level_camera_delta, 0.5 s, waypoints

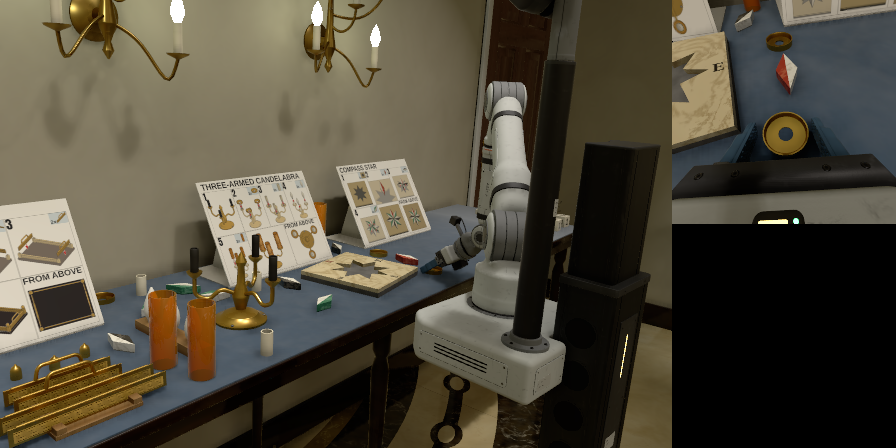R 319 535 1748, -54 61 58, 73 -1 69, 72. Base. Camera 1333, 1 23 97, 100 -4 0

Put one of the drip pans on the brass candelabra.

R500501501501500500482 B500500500
